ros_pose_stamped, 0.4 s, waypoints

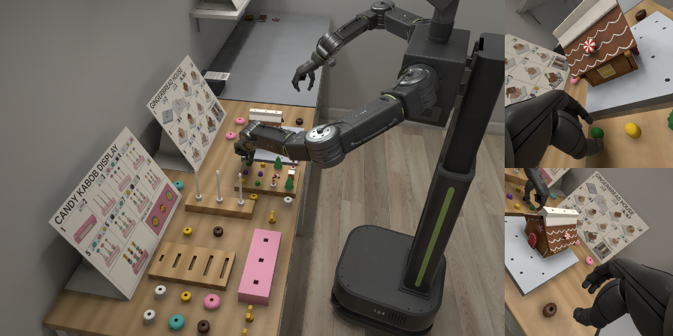R 499 -117 163, 0 0 -100, 88 47 0, 30, tips 13 18 104, 20 60 105, 6 61 105, -8 34 55, -18 33 50. L 570 261 43, 0 0 -100, -68 73 0, 14, tips 13 -20 105, 13 -58 105, 5 -36 63, -8 -34 55, -18 -33 50. Base. Camera 37 1373 969, 33 -71 -62, -91 -41 -1
right_pose: {position: {x: 0.4992, y: -0.1174, z: 0.1631}, orientation: {x: -0.515, y: -0.857, z: -0.001, w: 0.003}}
right_gripper: {position: 0.0297}
right_thumb: {thumb_x: 0.0126, thumb_y: 0.0182, thumb_z: 0.1045}
right_index: {index_x: 0.0203, index_y: 0.0603, index_z: 0.1055}
right_middle: {middle_x: 0.0056, middle_y: 0.0607, middle_z: 0.1054}
right_ring: {ring_x: -0.0084, ring_y: 0.0335, ring_z: 0.0554}
right_little: {little_x: -0.0179, little_y: 0.0328, little_z: 0.0499}
left_pose: {position: {x: 0.5697, y: 0.2607, z: 0.0429}, orientation: {x: 0.368, y: -0.930, z: 0.001, w: 0.002}}
left_gripper: {position: 0.0145}
left_thumb: {thumb_x: 0.0127, thumb_y: -0.0202, thumb_z: 0.1045}
left_index: {index_x: 0.0129, index_y: -0.0584, index_z: 0.1050}
left_middle: {middle_x: 0.0053, middle_y: -0.0361, middle_z: 0.0628}
left_ring: {ring_x: -0.0083, ring_y: -0.0336, ring_z: 0.0554}
left_little: {little_x: -0.0182, little_y: -0.0330, little_z: 0.0501}
base: {forward: 0.0000, left: 0.0000, turn_left: 0.000}

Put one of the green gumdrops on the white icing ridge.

right_pose: {position: {x: 0.4991, y: -0.1174, z: 0.1631}, orientation: {x: -0.515, y: -0.857, z: -0.001, w: 0.003}}
right_gripper: {position: 0.0298}
right_thumb: {thumb_x: 0.0128, thumb_y: 0.0175, thumb_z: 0.1045}
right_index: {index_x: 0.0202, index_y: 0.0597, index_z: 0.1054}
right_middle: {middle_x: 0.0056, middle_y: 0.0607, middle_z: 0.1053}
right_ring: {ring_x: -0.0084, ring_y: 0.0335, ring_z: 0.0551}
right_little: {little_x: -0.0178, little_y: 0.0328, little_z: 0.0500}
left_pose: {position: {x: 0.5699, y: 0.2611, z: 0.0348}, orientation: {x: 0.369, y: -0.930, z: 0.001, w: 0.002}}
left_gripper: {position: 0.0146}
left_thumb: {thumb_x: 0.0128, thumb_y: -0.0208, thumb_z: 0.1045}
left_index: {index_x: 0.0128, index_y: -0.0587, index_z: 0.1051}
left_middle: {middle_x: 0.0052, middle_y: -0.0361, middle_z: 0.0629}
left_ring: {ring_x: -0.0083, ring_y: -0.0332, ring_z: 0.0555}
left_little: {little_x: -0.0176, little_y: -0.0330, little_z: 0.0507}
base: {forward: 0.0000, left: 0.0002, turn_left: 0.000}
